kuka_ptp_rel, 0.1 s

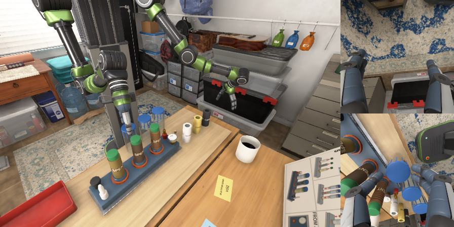R joints -14 9 118 -16 -89 -160, 534 -135 992, 0 0 -100, -98 19 0, 60, tips 0 -39 146, 12 38 147, -12 38 146. L joints 41 34 46 -26 -110 -43, 441 593 790, 0 0 -100, -100 0 0, 126, tips 0 75 145, 12 -74 147, -12 -74 147. Torso joints 658. Base. Camera 1014 -248 1383, -68 44 -59, 55 84 -1

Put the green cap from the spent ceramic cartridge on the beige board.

R: PTP_REL {A1 1.52, A2 2.48, A3 -1.30, A4 0.49, A5 -1.00, A6 -0.91}
R: GRIP(42.0)
R: SET_thumb({thumb_x 0.0, thumb_y 15.4, thumb_z -2.9})
R: SET_index({index_x 0.0, index_y -12.0, index_z -2.0})
R: SET_middle({middle_x 0.0, middle_y -12.1, middle_z -1.9})
